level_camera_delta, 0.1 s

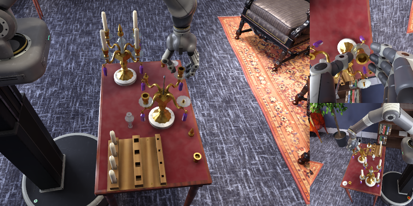R 122 662 724, 9 100 -4, 99 -9 -12, 39, tips 0 -32 176, 30 30 178, 0 31 178, -30 30 178. Base. Camera 917, 2 78 63, 100 -2 0

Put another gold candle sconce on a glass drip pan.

R500485499500500500501t500499500i500500500m500500500r500500500 B500500500
